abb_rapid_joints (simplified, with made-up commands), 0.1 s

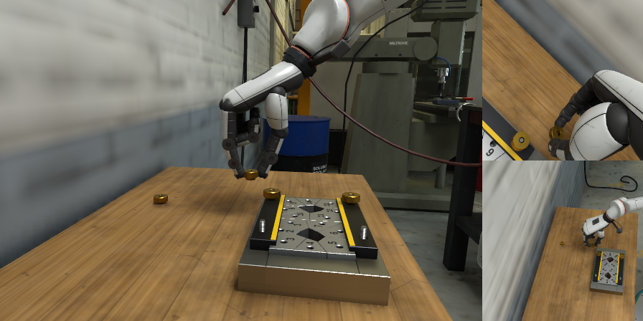R joints 11 1 118 24 32 -56, 612 -30 96, 4 0 -100, 98 22 4, 8, tips 21 44 177, 25 84 179, 9 63 90, -14 59 80, -31 59 72. Torso joints 455. Base. Camera 520 618 243, 16 -97 -20, -99 -16 1
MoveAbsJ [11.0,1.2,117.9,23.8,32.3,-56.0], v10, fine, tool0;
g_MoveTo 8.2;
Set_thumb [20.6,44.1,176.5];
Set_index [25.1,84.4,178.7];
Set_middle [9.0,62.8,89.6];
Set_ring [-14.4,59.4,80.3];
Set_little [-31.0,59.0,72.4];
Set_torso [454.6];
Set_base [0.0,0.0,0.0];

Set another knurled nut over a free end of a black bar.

MoveAbsJ [3.2,-2.1,121.3,17.1,28.9,-42.5], v400, fine, tool0;
g_MoveTo 0.0;
Set_thumb [25.4,72.2,167.4];
Set_index [27.4,56.8,168.1];
Set_middle [9.0,62.6,89.6];
Set_ring [-14.8,60.3,79.7];
Set_little [-30.4,58.8,72.2];
